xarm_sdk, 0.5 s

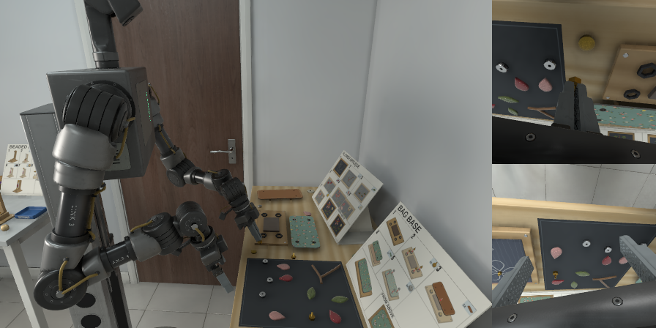R 321 -243 135, 38 2 -93, -5 100 0, 110. L 476 -12 79, 40 -22 -89, 47 88 -1, 3. Base. Camera 257 -917 714, 18 92 -34, 98 -20 -2
right.set_servo_cartesian([320.7, -242.8, 135.3, 179.9, 22.1, -177.4])
right.set_gripper_position(850)
left.set_servo_cartesian([476.4, -11.9, 78.6, -179.6, 27.1, 151.8])
left.set_gripper_position(24)
base.move(0.0, 0.0, 0.0)

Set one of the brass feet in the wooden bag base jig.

right.set_servo_cartesian([320.8, -242.8, 135.5, 180.0, 22.2, -177.4])
left.set_servo_cartesian([514.9, 82.1, 65.9, -179.9, 27.3, 154.0])
left.set_gripper_position(0)
